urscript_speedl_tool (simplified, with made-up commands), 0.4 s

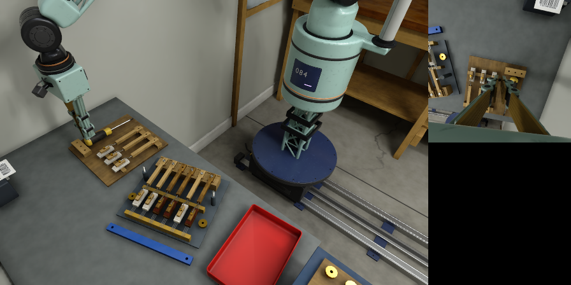R -407 659 690, 2 100 0, -78 2 62, 7. Base. Camera 785, 1 72 70, 100 -1 0

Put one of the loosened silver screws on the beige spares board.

speedl(in_tool([0.031, 0.068, 0.107, 0.01, 0.01, 0.13]), a=5)
rq_move(255)
set_base([0.000, 0.000, 0.000])
